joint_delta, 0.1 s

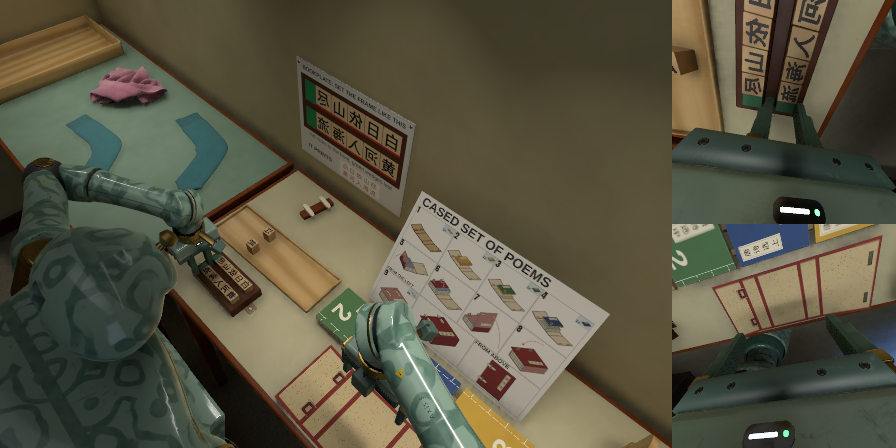R joints 115 59 -87 131 -115 119 -147, 383 -230 215, -1 0 -100, -1 -100 0, 110. L joints 66 76 -72 134 104 -101 -1, 358 313 42, -1 0 -100, -100 0 1, 28. Torso joints 244. Base. Camera 133 -392 994, 45 46 -77, 72 -69 1

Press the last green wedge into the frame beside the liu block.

R499500500500500499500500 L510504504505518489504500 B500500500
